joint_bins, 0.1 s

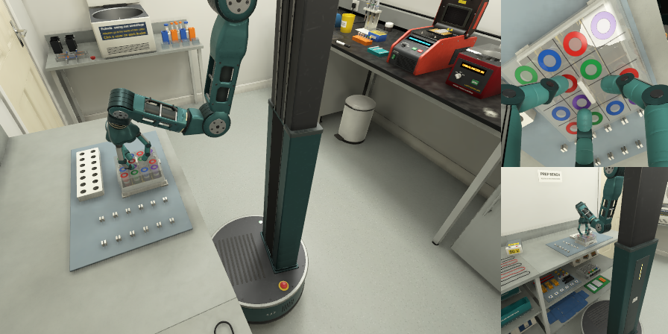R joints -7 6 114 -34 -99 -135, 422 -20 95, -7 -1 -100, -63 78 3, 41, tips 0 -29 152, 25 14 152, -24 14 152. Torso joints 775. Base. Camera 238 793 705, -19 -73 -65, -97 25 0

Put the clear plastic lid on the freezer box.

128 128 129 128 127 127 71 128 128 128 128 128 128 128 128 128 128 128 128 128
